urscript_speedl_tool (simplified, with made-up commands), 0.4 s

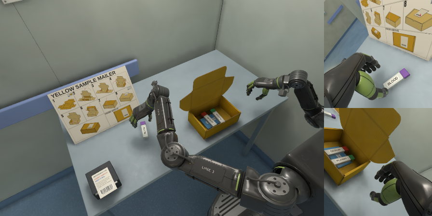R 455 755 729, -15 98 11, -76 -19 63, 35, tips 15 22 124, 21 71 126, 4 72 126, -12 72 122, -27 74 109. L -141 794 612, 1 100 0, 99 -1 13, 58, tips 15 -10 125, 21 -84 126, 4 -83 125, -12 -83 122, -27 -86 109. Base. Camera 1687, -4 75 66, 100 5 0

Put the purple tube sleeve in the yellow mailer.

right: speedl(in_tool([-0.002, 0.000, 0.001, 0.00, 0.00, 0.00]), a=5)
right: rq_move(163)
right: set_thumb([0.000, 0.000, 0.000])
right: set_index([0.000, 0.000, 0.000])
right: set_middle([0.000, 0.000, 0.000])
right: set_ring([0.000, 0.000, 0.000])
right: set_little([0.000, 0.000, 0.000])
left: speedl(in_tool([0.033, -0.011, 0.134, -0.01, 0.01, -0.25]), a=5)
left: rq_move(100)
left: set_thumb([0.000, 0.000, 0.000])
left: set_index([0.000, 0.000, 0.000])
left: set_middle([0.000, 0.000, 0.000])
left: set_ring([0.000, 0.000, 0.000])
left: set_little([0.000, 0.000, 0.000])
set_base([0.000, 0.000, 0.000])
